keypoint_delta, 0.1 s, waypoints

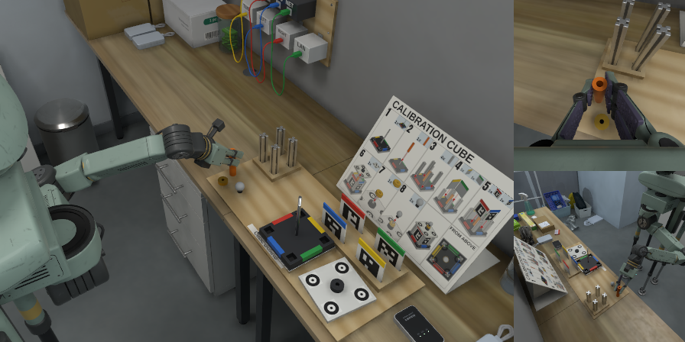R -61 905 1034, 49 67 56, 75 0 -66, 18. Base. Camera 985, 1 68 73, 100 -1 0

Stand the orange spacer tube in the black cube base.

R500497500506500495494500505 B500500500
